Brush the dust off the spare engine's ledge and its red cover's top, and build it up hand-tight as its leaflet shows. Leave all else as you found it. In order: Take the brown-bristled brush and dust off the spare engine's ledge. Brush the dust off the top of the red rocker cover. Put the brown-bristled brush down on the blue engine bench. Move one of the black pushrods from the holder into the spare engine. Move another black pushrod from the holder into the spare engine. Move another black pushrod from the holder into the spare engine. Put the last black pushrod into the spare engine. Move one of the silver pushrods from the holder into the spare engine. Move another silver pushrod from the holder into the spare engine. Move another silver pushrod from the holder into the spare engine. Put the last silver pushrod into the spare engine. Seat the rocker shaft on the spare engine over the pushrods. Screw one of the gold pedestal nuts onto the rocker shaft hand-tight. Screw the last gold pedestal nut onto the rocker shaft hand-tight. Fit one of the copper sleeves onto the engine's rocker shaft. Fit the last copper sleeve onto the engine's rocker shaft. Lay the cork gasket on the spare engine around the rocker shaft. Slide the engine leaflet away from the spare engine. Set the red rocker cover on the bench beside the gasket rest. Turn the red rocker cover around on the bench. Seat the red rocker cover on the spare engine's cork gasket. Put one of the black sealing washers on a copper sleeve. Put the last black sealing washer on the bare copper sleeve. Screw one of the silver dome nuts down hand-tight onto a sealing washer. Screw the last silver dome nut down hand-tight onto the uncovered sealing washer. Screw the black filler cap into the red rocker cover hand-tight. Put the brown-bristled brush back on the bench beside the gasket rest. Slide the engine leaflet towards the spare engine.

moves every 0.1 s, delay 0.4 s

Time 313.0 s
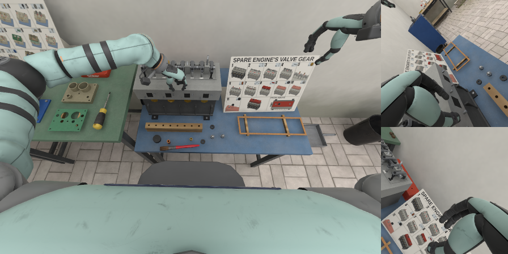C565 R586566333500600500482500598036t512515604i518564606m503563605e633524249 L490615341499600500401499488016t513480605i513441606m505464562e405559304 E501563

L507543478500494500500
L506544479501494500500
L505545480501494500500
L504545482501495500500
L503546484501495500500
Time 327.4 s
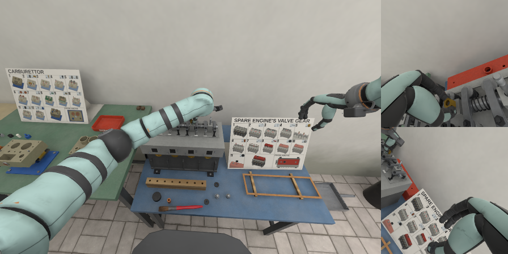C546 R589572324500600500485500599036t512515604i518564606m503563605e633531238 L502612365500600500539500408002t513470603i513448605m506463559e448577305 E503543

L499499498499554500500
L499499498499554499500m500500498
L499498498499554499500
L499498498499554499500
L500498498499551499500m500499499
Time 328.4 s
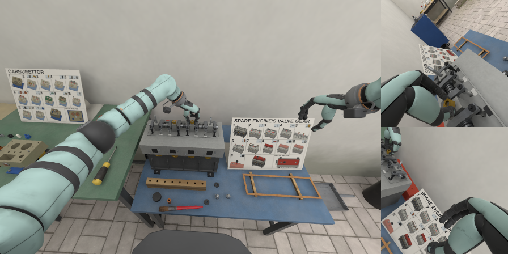C546 R589573323500600500485500599036t512515604i518564606m503563605e633531238 L502612366500600501400500500002t512470603i513448605m506463553e437571307 E503543

Lt502496499i501504499
L499498498500496500500t501501500i500499500
L499499498500477500500t501501500i500499500
L499499498499456500500t501502500i500498500
L498499498500448499500
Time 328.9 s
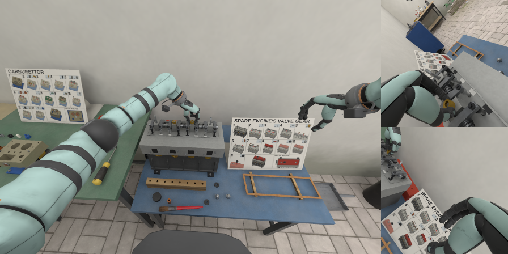C546 R589573323500600500485500599036t512515604i518564606m503563605e633531238 L502612366500600500400500504003t511470603i513448605m506462553e440570307 E503543

L498499498500447499500e483503496
L499499499500446499500
L500498500500446500500i500501499
L500498499501446500500i500501499
L500498499501445500500t501500501i500499500m499501510
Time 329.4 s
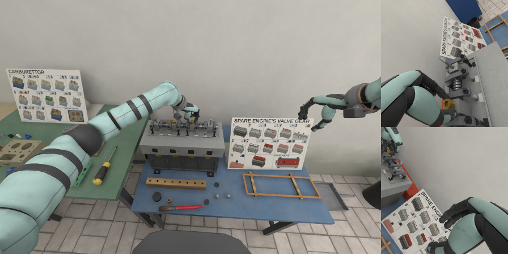C546 R589573324500600500485500599036t512515604i518564606m503563605e633531239 L502613366499600500418499442008t512473604i513444605m506462553e429573306 E503543

L499498499501445501500t501499500i500502500m499501509
L499498499500450501500t501492498i501508498m499501506
L499498499500469501500t502485495i502516495m500499499
L499498498500493502500t502482493i503517494m500500497
L498498499500521501500
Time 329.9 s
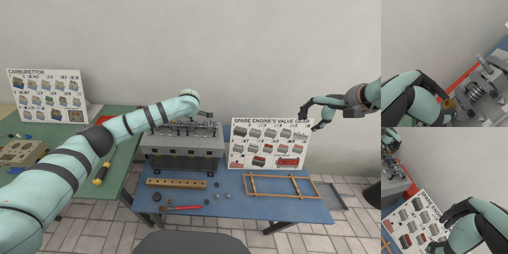C546 R589573324500600500485500599036t512515604i518564606m503563605e633531239 L502613366501600499509499400007t512474604i513444605m506464557e435574307 E503543

L498499499500544500500m500500497
L498499498500553500500t503484494
L498498498500554500500m500500497
L499499498499555500500i502516494
L500499498499555500500m500500498
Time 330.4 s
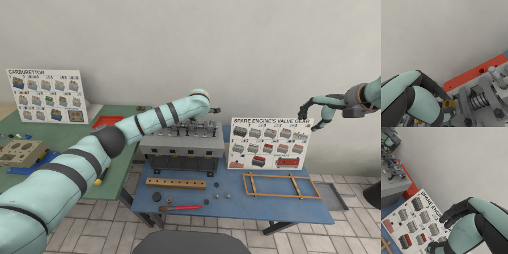C546 R589573324500600500485500599036t512515604i518564606m503563605e633531239 L502613366500600500523500403002t512470603i514449604m505464558e443574307 E503543

L499498498500554499500
L499498499499554499500
L499498499499554499500t505486495m500499499
L500498498500550499500t503489496i500513495
L500498497500531499500t501496499i500504499m500500499
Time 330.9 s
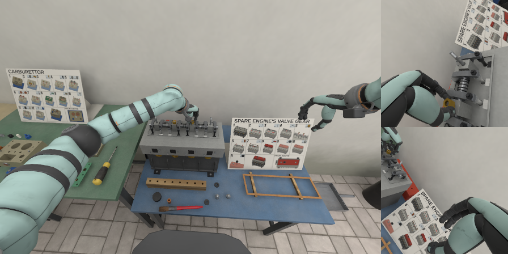C546 R589573324500600500485500599036t512515604i518564606m503563605e633531238 L502613366498600500427499431001t511469603i515448605m505463555e428573305 E503543

L500498497500511500500t499500500i500499500m500501501
Lt500500499i501498500m500501501
L498498497500500500500t500499499
hold
L499499499500496500500
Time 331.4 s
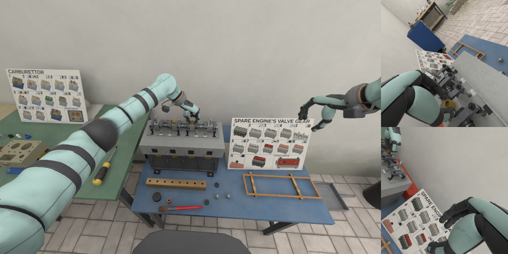C546 R589573323500600500485500599036t512515604i518564606m503563605e633531238 L502613366500600500400500504003t511471604i515448604m505463553e439570308 E503543

L499499500500476501500t501499500
L499499499500456501500
L499498498501448500500t501498500
L499498497501447499500i500501500
L499499498500446499500
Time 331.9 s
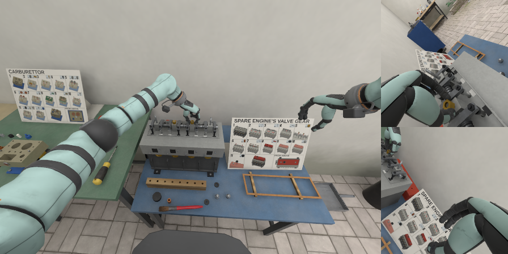C546 R589573324500600500485500599036t512515604i518564606m503563605e633531238 L502613366499600500400499497005t511472603i516446604m505463554e440570308 E503543

L500499499500446499500
L499498500501446500500i500503500
L499498500501446500500t501504501i497497500m500500508
L499498500501445500500t502496499i498503499m500500507
L499498499501449501500t503488496i499510496m500500504
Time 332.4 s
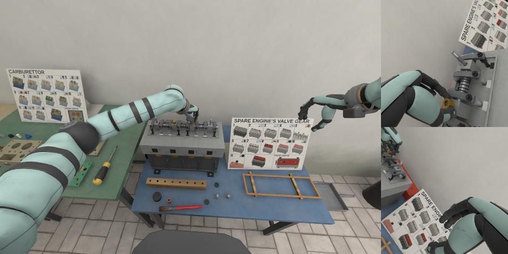C546 R589573324500600500485500599036t512515604i518564606m503563605e633531239 L502613366499600499449499414004t511471603i516445605m505463554e427571307 E503543

L499498498500469501500t503481493i502517494m500500498
L499498499500493501500
L498498499500521501500m500500497
L498498499500544501500i502514495m500500497
L498498499499553500500
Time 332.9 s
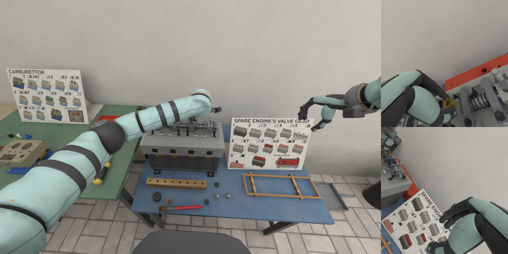C546 R589573324500600500485500599036t512515604i518564606m503563605e633531239 L502613366501600500541500409003t512471603i514447604m505464560e444571308 E503543

L499498499499555500500t504483494i501515495m500500497
L500498499500555500500
L500498498500555499500
L499498499499555499500
L499498499499554499500t504485494m500499499
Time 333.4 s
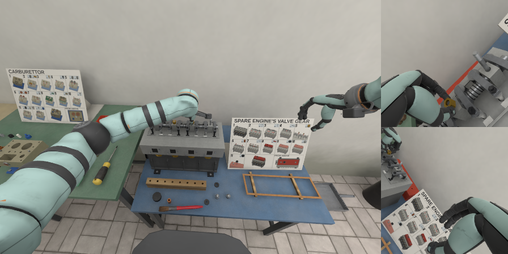C546 R589573324500600500485500599036t512515604i518564606m503563605e633531239 L503613366499600499482499402001t511470603i514447604m505464556e434571307 E503543

L500498499500554499500
L500498499500550499500
L500498497500531499500
L500498497500511500500
hold
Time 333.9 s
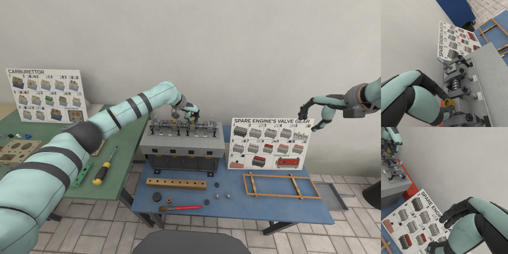C546 R589573324500600500485500599036t512515604i518564606m503563605e633531238 L502613366499600500406499466001t511469603i513447604m505463553e429571306 E503543

hold
L499498498500500500500
hold
hold
hold
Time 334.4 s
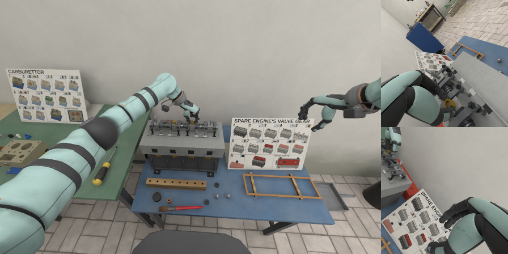C546 R589573323500600500485500599036t512515604i518564606m503563605e633531238 L502613366500600500400500505002t511470603i513448604m505463553e440569308 E503543

Lt503485495i502513496m500499500
Lt501494498i501505498
L499498497501500501500t500501500i500499500m500501500
Lt500501500m500501500
L499498498t501501500i500498500
Lt501501500
L499498499500498500500
L499499499500481501500i500501500
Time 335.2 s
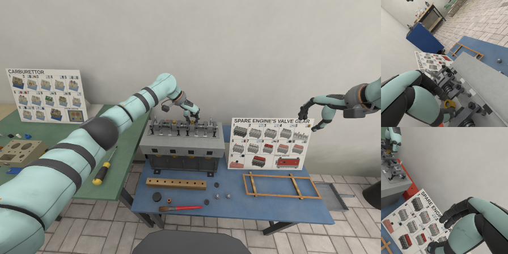C546 R589573324500600500485500599036t512515604i518564606m503563605e633531238 L502613366500600500400500505005t511472604i513447604m505463553e440569308 E503543

L498499499500459501500i500502500
L498499498501449500500
L498498497501447499500m500500501
L499498498500446499500
L499499499500446499500
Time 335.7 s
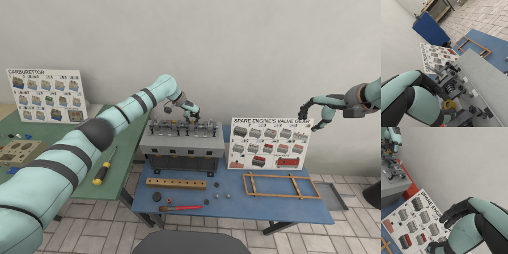C546 R589573324500600500485500599036t512515604i518564606m503563605e633531238 L502613366498600500401498483006t511474604i513446604m505463553e437569308 E503543

L500499499501446500500i500503500
L499498500501446501500t501500501i500499501m500500507
L499498500501446501500t502498500i501502500m500500509
L499497499501447501500t502491498i501508498m500500506
L499497498501464502500t503483494i503516494m500499499
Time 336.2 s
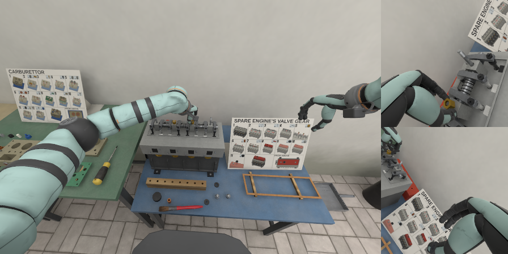C546 R589573324500600500485500599036t512515604i518564606m503563605e633531239 L502613366500600498464499407007t511474604i513446605m505463554e428568307 E503543

L499498499501488502500t502481493i502516494m500500497
L498498499500516501500t502481493i503517493
L498498499500540500500m500500497
L497498499500552500500t503482493
L498498499500555500500
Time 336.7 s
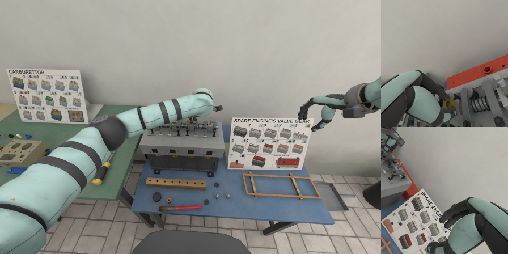C546 R589573324500600500485500599036t512515604i518564606m503563605e633531239 L502613366500600500544500410003t512471604i514448605m505463559e446568309 E503543

L499498499500555500500i501517493m500500498
L499498498500555500500
L499498499499554499500
L499498499499554499500t505484494m500499498
L499498499500554499500
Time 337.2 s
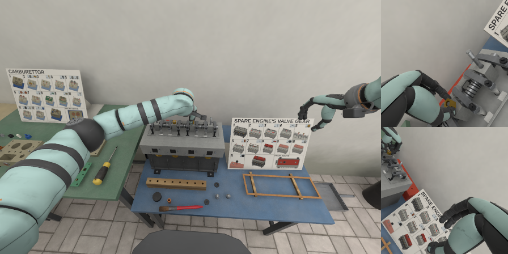C546 R589573324500600500485500599036t512515604i518564606m503563605e633531239 L503613366499600500465499406002t511470604i516448605m506463556e431569308 E503543

L499498499500553499500t505486495i501516494
L500498498500536499500t502494498i500506498m500501500
L500498497500514499500t499500500i500499500m500501501
Lt499500500
Lt500500499i501498500m500500501
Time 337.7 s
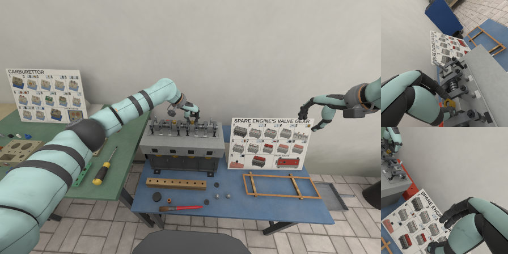C546 R589573324500600500485500599036t512515604i518564606m503563605e633531238 L502613366499600500402499482002t512470604i515448605m506462553e432569307 E503543

Lt500501499i500498500
L499498499
Li500499500
L499499499500498500500i500501500
L498499499500481501500i500502500
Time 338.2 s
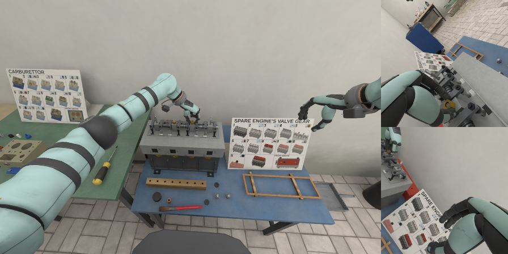C546 R589573324500600500485500599036t512515604i518564606m503563605e633531238 L503613366500600500400500505005t511473604i515446605m506463554e440568309 E503543

L498498499501459501500t500499500
L498498498501449500500t501501501m500500501
L498498497501447499500t501502501m500500502
L499498498501446499500
L500499499500446499500
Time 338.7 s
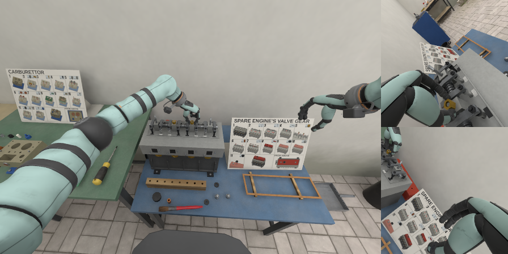C546 R589573324500600500485500599036t512515604i518564606m503563605e633531238 L502613366498600500401498483006t511474603i515446605m506463554e436569308 E503543

L499499500500446499500t500501500
L499498500501446500500t501499500i497499500m500500506
L499498499501445500500t501498500i498501500
L499498499501447501500t501492498i499506498m500500504
L499498498501465501500t502485495i502514495m500500498
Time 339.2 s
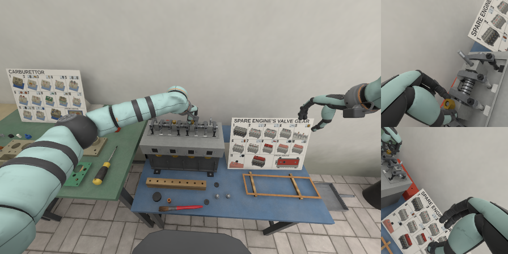C546 R589573324500600500485500599036t512515604i518564606m503563605e633531239 L502613366499600499463499407008t512475604i515445605m506463556e427566308 E503543

L500498498t503480493i503517493
L499498499499516501500
L499498499499540501500t505483494m500500497
L499499499499552500500i502515494
L500498499499554499500i502516494m500500497e464499496
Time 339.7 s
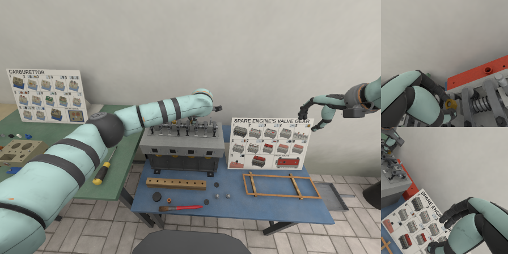C546 R589573324500600500485500599036t512515604i518564606m503563605e633531239 L502613366500600501544501410004t511472603i513449604m506463560e445566309 E503543

L501498498499554499500t504486495i502514495
L501498497500554499500t504484494i502516494m500500498
L501498497500554499500m500500498
L500498498499554499500i503517493m500500498
L500498497499554499500m500499498
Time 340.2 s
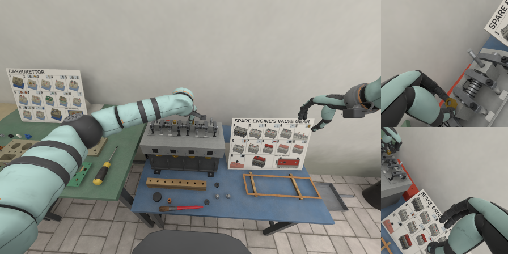C546 R589573324500600500485500599036t512515604i518564606m503563605e634531238 L502613366499600499465499406002t511470603i513449604m506463556e431566308 E503543

L501498497500553499500
L501498496500536499500
L500498495500514500500
hold
hold
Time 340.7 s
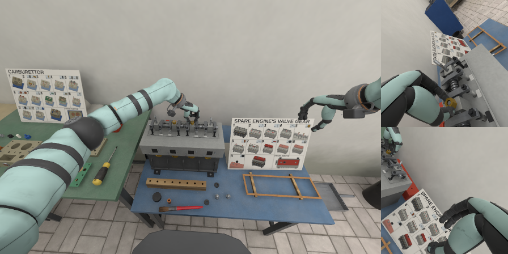C546 R589573323500600500485500599036t512515604i518564606m503563605e633531238 L502613366499600500402499482001t511469603i513448604m506463553e431568307 E503543

L499498496499500500500t504487495i502514495
L499498497499496500500t502494498i501506498
L499498497499477501500t500501500i500499500
L498498497500456501500
L498498497500448500500t501501500i500498500
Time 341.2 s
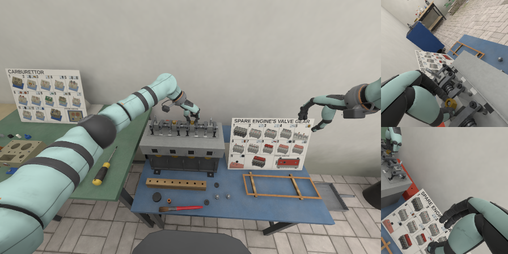C546 R589573323500600500485500599036t512515604i518564606m503563605e633531237 L503613366500600501400500504002t510470603i513449604m506462553e439567308 E503543

L499499497500446499500i500498500
L500499498500445499500i500499500
L500499499500446499500
L500499500501446500500
L499498500501445501500t503499500m499501510
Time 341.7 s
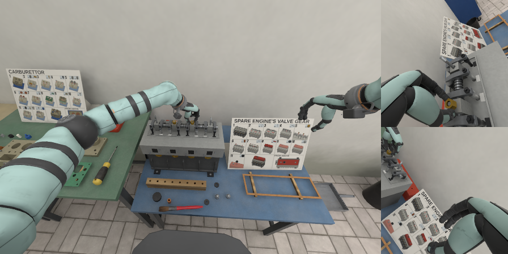C546 R589573324500600500485500599036t512515604i518564606m503563605e633531238 L502613367499600500418499442006t510472604i513446604m506462553e428566308 E503543

L499497500501445501500t503491498i501507499m500501508
L499498499501449501500t504483495i502514496m500500504
L499497499501468501500t503481493i502516494m500500497
L499498499501493502500t504481493i502514494m500500497
L498498500500521501500m500500497
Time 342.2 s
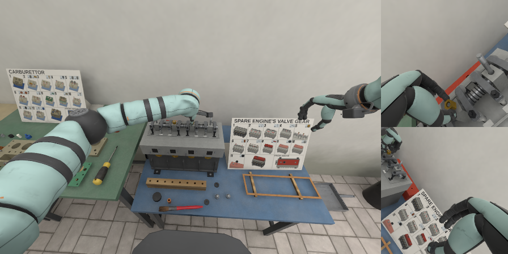C546 R589573324500600500485500599036t512515604i518564606m503563605e633531239 L503613367501600499508499400007t511474604i513446604m505464557e434563310 E503543

L498498500500543500500m500500497e464500500
L498498499500552500500
L498498499500555500500m500500498
L499498499500555500500
L500498499500554500500
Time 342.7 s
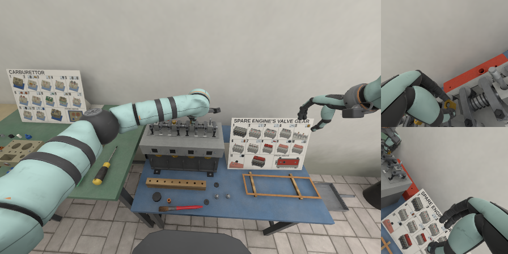C546 R589573324500600500485500599036t512515604i518564606m503563605e633531239 L502613366500600499522499403003t510471604i513450604m506463556e442563310 E503543

L499498499500554499500i503515495m500499499
L499497500500554499500
L499498500500554499500
L500498499500550499500t501487496i501512496
L500498498500532499500t500496499i500504499
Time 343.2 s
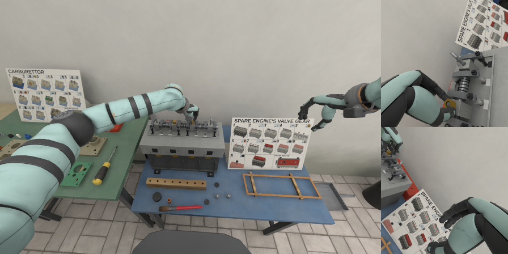C546 R589573324500600500485500599036t512515604i518564606m503563605e633531238 L503613366498600500427499431002t512470603i513448604m506463554e426564308 E503543

L500498497500511500500t499500500i499499500
L499498498500502501500t500501500i500498500
Li500498500
Lt500500499
L499498499500496501500
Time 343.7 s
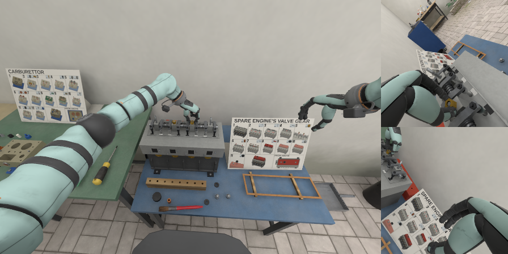C546 R589573324500600500485500599036t512515604i518564606m503563605e633531238 L502613366501600500400501504004t512472604i514448605m506462553e439566309 E503543

L499499499500477501500
L498499499500456501500i500502500
L498498497501448499500
L498498497501447499500t501499500
L499499498500447499500t501498500
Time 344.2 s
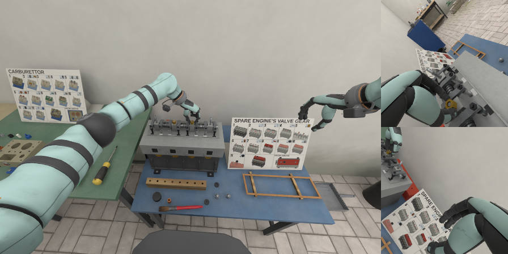C546 R589573324500600500485500599036t512515604i518564606m503563605e633531238 L503612367499600500400499496007t512473604i514446605m506462553e439566309 E503543

L501499499501446500500t501499500i500502499
L500498499501446500500
L499498500501446500500t500502501i499499500m500501509
L499498500501445501500t501494499i500506499m500501508
L499497499501449501500t502486496i502513496m500501504e546495502
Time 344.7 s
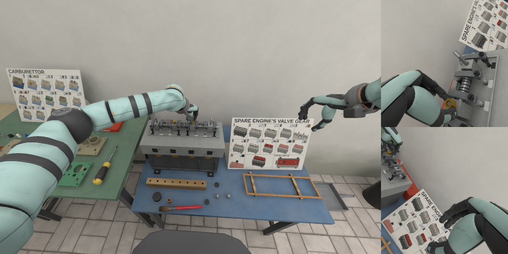C546 R589573324500600500485500599036t512515604i518564606m503563605e633531239 L502613366500600499449499414006t512473603i514447605m506462553e426561309 E503543

L499497499501469502500t503480493i503517494m500500498
L499497499500493502500
L499498499500521501500t504481493i502516494m500500497
L498498500500544500500m500500497
L498498499500553500500
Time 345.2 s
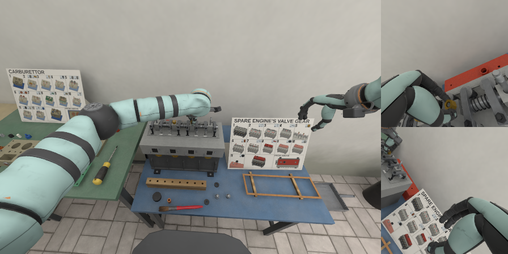C546 R589573324500600500485500599036t512515604i518564606m503563605e633531239 L503613366501600500541500409004t511473604i514449604m506464560e443560311 E503543

L498498499500554500500m500500498
L499498499499555500500
L499498499500555500500t504484494i503515494m500499498
L498498500500554499500t503486495i502514495
L498498500500553500500i502513495
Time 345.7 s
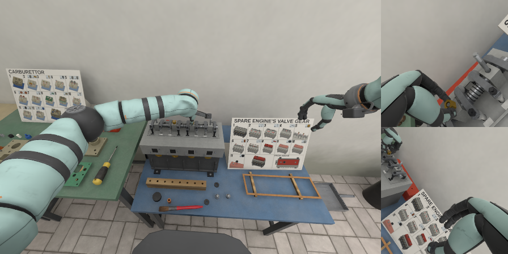C546 R589573324500600500485500599036t512515604i518564606m503563605e633531239 L503613366500600500481500402003t511472604i513449605m506463555e433561310 E503543

L499497500500554500500t502487496
L499498499499551499500
L499498498499532498500
hold
L499498498500502500500
